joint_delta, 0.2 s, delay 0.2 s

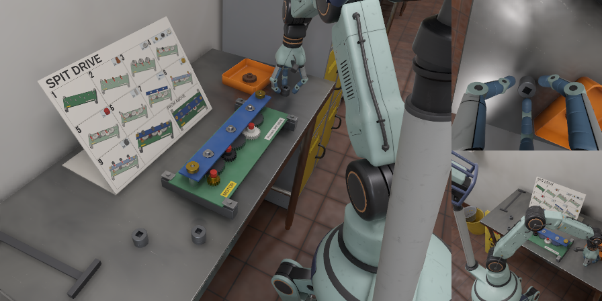R joints 52 29 86 10 59 -56, 328 -426 887, -1 1 -100, 100 -1 -1, 45, tips 0 -30 147, 27 15 146, -27 16 146. Torso joints 164. Base. Camera 9 547 1499, 36 -65 -67, -87 -50 1

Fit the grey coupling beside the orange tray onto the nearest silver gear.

R498503510500481500484t500509500i493496500m507495500 B500500500
